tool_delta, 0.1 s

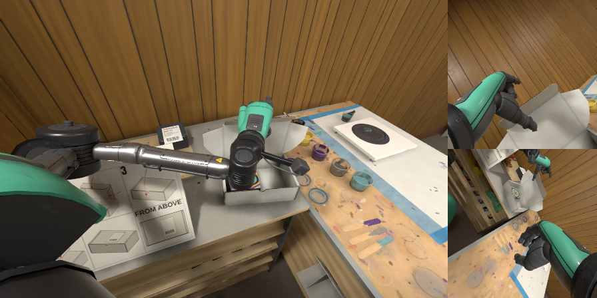R 455 310 82, 18 97 17, -65 -1 76, 25, tips 15 27 124, 21 67 125, 4 66 125, -13 67 122, -27 69 109. L 104 301 445, 23 60 77, -15 80 -58, 70, tips 15 10 124, 15 -105 124, 6 -45 79, -10 -39 73, -22 -37 71. Base. Head 29 40. Camera 603, -1 67 74, 100 2 0

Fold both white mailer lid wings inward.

R500500500500500500499t500500500i501501500m500500500r500500500l500500500 L500500500500500500502t500502500i500499500m500501496r501500497l501499491 B500500500
